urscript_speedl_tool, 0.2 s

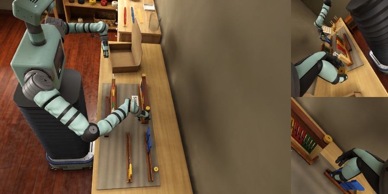R 140 1095 673, 1 100 0, 100 -1 10, 27, tips 13 19 105, 20 59 106, 6 59 105. L -164 1028 1182, 0 100 0, -43 0 90, 20, tips 12 -22 104, 20 -54 105, 6 -55 105. Base. Camera 2058, 11 78 62, 99 -14 0

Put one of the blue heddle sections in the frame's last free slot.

speedl(in_tool([-0.166, 0.112, 0.017, 0.04, 0.04, 0.04]), a=5) # right
rq_move(169) # right
set_thumb([0.000, 0.000, 0.000]) # right
set_index([0.000, 0.000, 0.000]) # right
set_middle([0.000, 0.000, 0.000]) # right
speedl(in_tool([0.000, 0.000, 0.000, 0.00, 0.00, 0.00]), a=5) # left
rq_move(239) # left
set_thumb([0.000, 0.000, 0.000]) # left
set_index([0.000, 0.000, 0.000]) # left
set_middle([0.000, 0.000, 0.000]) # left
set_base([0.000, 0.000, 0.00])
